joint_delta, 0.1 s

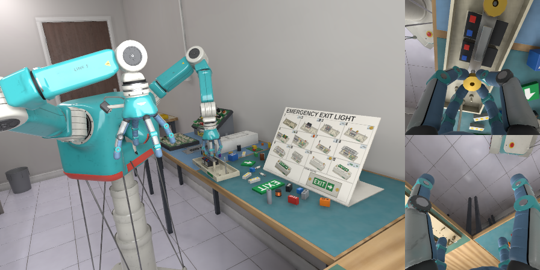R joints 96 95 -69 111 114 -101 -11, 383 -394 311, 0 1 -100, 64 77 1, 126, tips 0 -73 123, 72 0 123, 0 72 123, -72 0 123. L joints 125 48 -138 124 -74 34 173, 371 215 79, -1 0 -100, -16 99 0, 20, tips 0 16 123, 16 0 123, 0 -17 122, -17 0 123. Torso joints 376. Base. Camera 718 -957 486, -30 92 -25, 95 29 -11

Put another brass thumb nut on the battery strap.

R501500500500501499501500 L507489487499507485498485t500490494i483502491m500513494r517502491 B500500500
